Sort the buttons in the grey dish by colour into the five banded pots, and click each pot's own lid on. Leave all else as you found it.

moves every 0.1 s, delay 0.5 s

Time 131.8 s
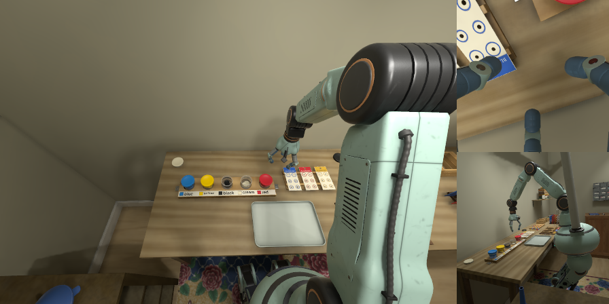C552 R563657363499600500441500581067t500458647i536521646m464520646e555531303

R562500515501505499500
R562500515500505499500
R561501515500506499500
R562503515500506500500
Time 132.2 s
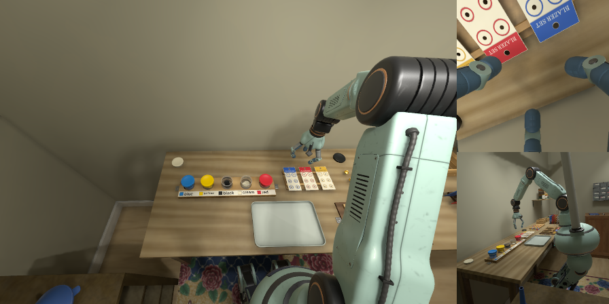C552 R590657370499600499448500585067t500458647i536521646m464520646e567537307

R559509514501506500500
R553518513501505499500
R538526510
R523530506501501499500
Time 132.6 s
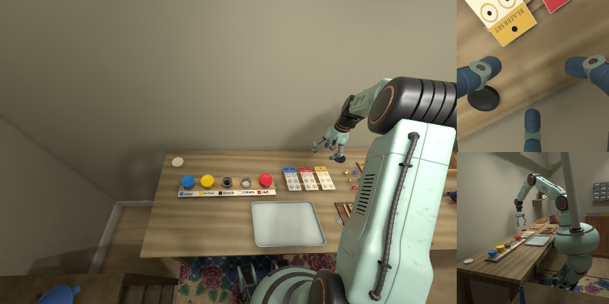C552 R617657376499600499455500589067t500458647i536521646m464520646e581547311

R511526503
R503519502
R500510501
hold
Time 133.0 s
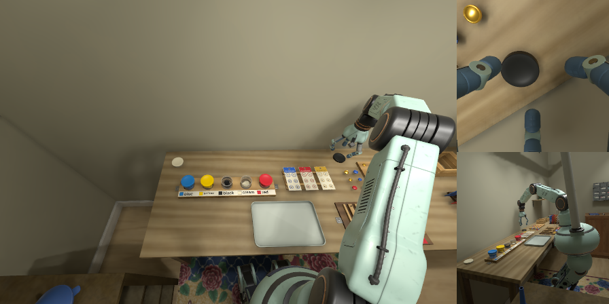C552 R641663382499600499462500592067t500458647i536521646m464521646e595565315

hold
R502506501
R504512502
R504515501
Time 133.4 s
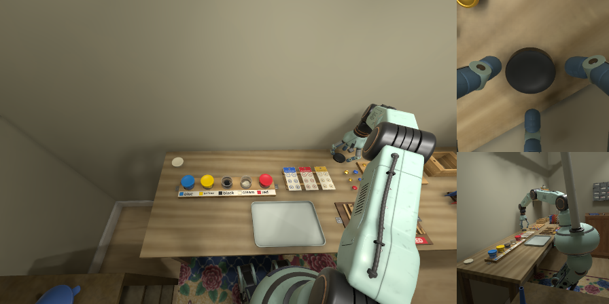C552 R646673383499600500462500593067t500458647i536521646m464521646e600578316

R502514501
R500511500
R500507500
hold
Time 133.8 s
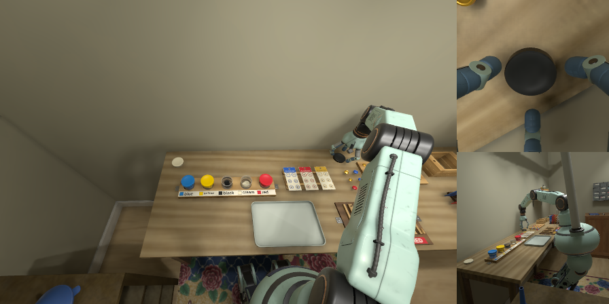C552 R646675383500600500462500593067t500458647i536521646m464521646e600579317

hold
R500502500t500505500i496497501m504498501
R500501500
Rt500505500
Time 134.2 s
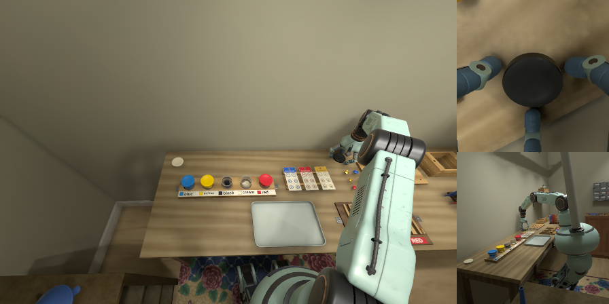C552 R647680384500600500462500593067t500458647i536521646m464521646e601585317

Rt500505500i496497500m505498500
Rt500505500i495497500m505497500
Rt500505500m505497500
Rt500502499i498499499m502499499
Rt500513496i483490494m517490494
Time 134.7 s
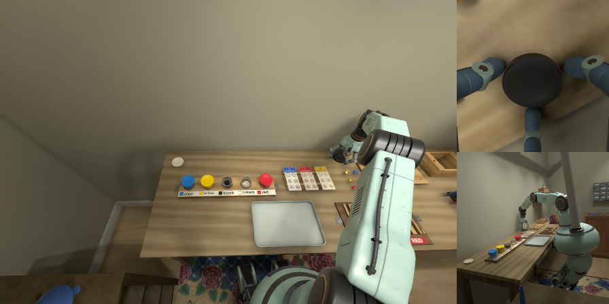C552 R647680384500600500462500593062t500462647i535521647m466519647e601585317

R500497500t500525490i468482485m531482484
R500489500t500532484i460477476m539477475
R500477500i461478477m538478476
R498467499i461477477
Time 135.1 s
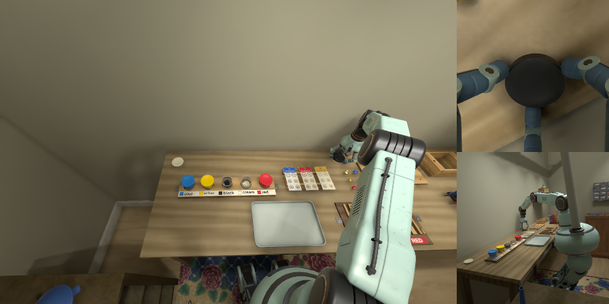C552 R647680384500600501462499593056t500467647i533519647m469518647e601585317

R488460496499500500500t500530486
R476457494
R459468490
R447484486
R441494485
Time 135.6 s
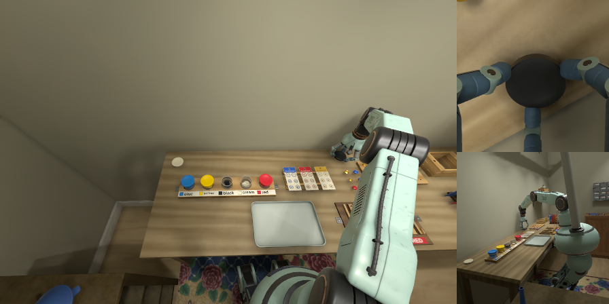C552 R647675384500600501462499593051t500469646i531519646m471517646e601581317

R440498484
R440500484
R440500484
R440500484
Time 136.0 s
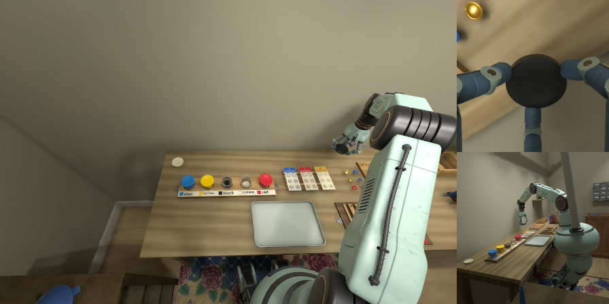C552 R637659381500600500462500593051t500469646i531519646m471517646e593561314

R440500484
R441500484m538479477
R441500485
R439500484
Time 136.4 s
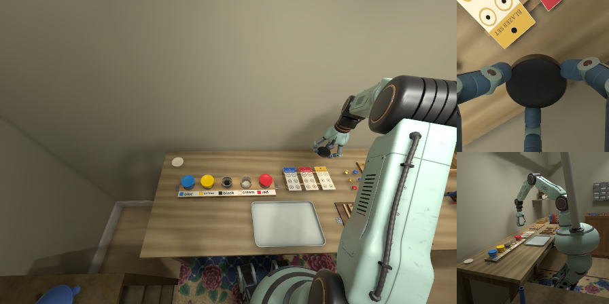C552 R611657374501600500462500593051t500469646i531519646m471517646e579544310

R439500484
R440500485
R440500484500500501500
R440500484
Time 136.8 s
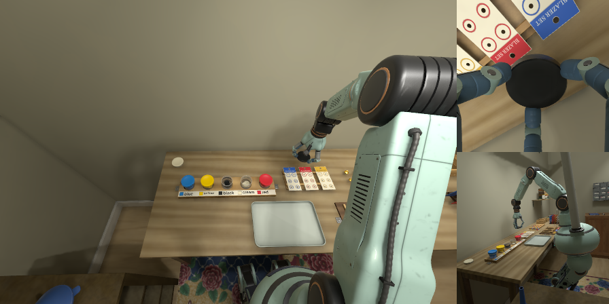C552 R585657367501600500462500593051t500469646i531519646m471517646e566535306

R439500484
R440500485
R441500485
R441500485
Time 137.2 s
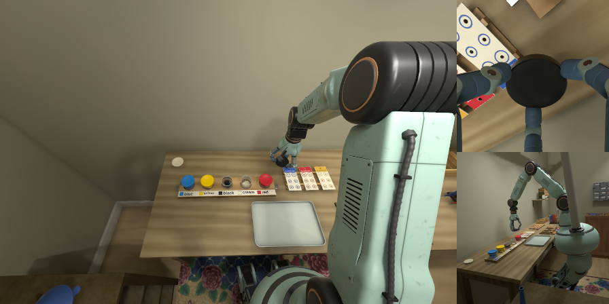C552 R559657360501600500462500593051t500470646i532519646m471517646e554530302

R444500485
R453501487
R462501490
R473502494
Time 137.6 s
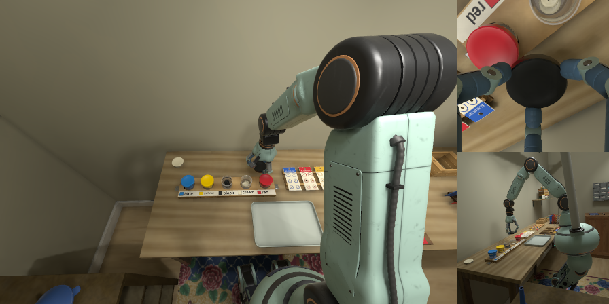C552 R536657354501600500463500593051t500470646i532519646m471517646e542527298

R483504496
R492503498
R498501499
hold
